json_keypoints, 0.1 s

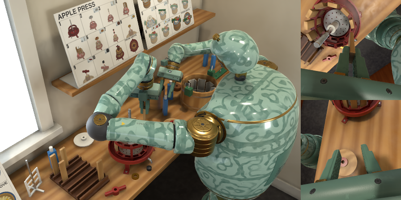R 442 -87 184, -17 64 -75, 96 27 1, 41. L 363 153 270, 0 1 -100, -87 -50 0, 9. Base. Camera -286 916 1057, 51 -63 -59, -77 -63 1
{"right": {"points": [462.2, -162.7, 274.8, 412.4, -94.6, 184.2, 470.8, -78.4, 184.6]}, "left": {"points": [362.6, 152.4, 390.0, 350.3, 146.1, 270.0, 375.3, 160.5, 270.1]}, "base": [0.0, 0.0, 0.000]}

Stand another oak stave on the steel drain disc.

{"right": {"points": [462.4, -162.2, 274.8, 412.6, -94.1, 184.2, 470.9, -77.9, 184.6]}, "left": {"points": [361.1, 149.9, 364.6, 352.3, 145.1, 244.6, 369.6, 155.1, 244.6]}, "base": [0.0, 0.1, 0.000]}
